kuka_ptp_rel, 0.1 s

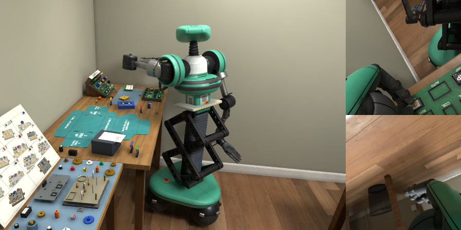R joints -23 8 0 50 0 -80 40, -200 -287 452, -95 32 -1, -20 -63 -75, 96, tips 15 -12 123, 21 106 124, 4 106 125, -13 107 122, -28 104 102. L joints 100 21 -98 99 107 -68 -62, 406 -46 860, 23 14 -96, 66 70 26, 1, tips 15 -37 124, 24 -52 126, 6 -54 125, -10 -40 66, -21 -39 60. Torso joints 207. Base. Camera -1123 1292 1546, 66 -64 -41, -67 -74 7

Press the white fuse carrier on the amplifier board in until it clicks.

L: PTP_REL {A1 -1.06, A2 0.53, A3 0.91, A4 -1.16, A5 1.87, A6 -0.60, A7 -1.87}
L: GRIP(0.0)
L: SET_thumb({thumb_x 0.0, thumb_y -1.2, thumb_z 0.0})
